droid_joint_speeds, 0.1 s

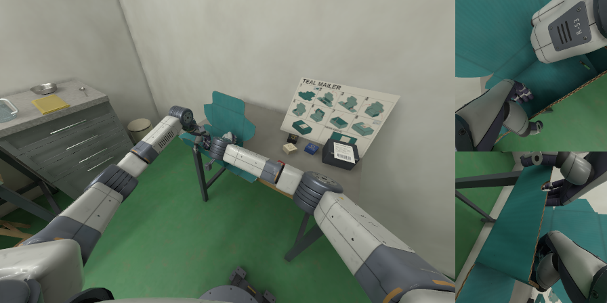R joints 63 0 -77 69 4 -78 19, 686 30 836, 43 -61 -67, 82 58 0, 0, tips 17 36 106, 20 50 108, 7 45 62, -10 43 56, -22 41 51. L joints 58 26 -43 67 54 -78 -9, 678 201 823, -16 11 -98, -82 53 19, 52, tips 15 -13 124, 21 -79 125, 4 -81 125, -12 -84 122, -28 -85 109. Torso joints 624. Base. Head 6 44. Camera 127 9 1341, 72 8 -69, 11 -99 0

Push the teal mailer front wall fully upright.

[0.00, 0.00, 0.00, -0.01, 0.00, 0.00, 0.00, 1.00, 0.000, 0.000, 0.000, 0.000, 0.000, 0.000, 0.000, 0.000, 0.000, 0.000, 0.000, 0.000, 0.000, 0.000, 0.000, 0.03, -0.06, -0.01, -0.12, -0.01, 0.05, -0.04, 0.71, 0.005, -0.065, -0.015, -0.001, 0.033, -0.004, 0.000, 0.021, -0.004, 0.000, 0.000, 0.000, 0.000, 0.000, 0.000, -0.002, 0.000, 0.000, 0.00, 0.00, 0.00]
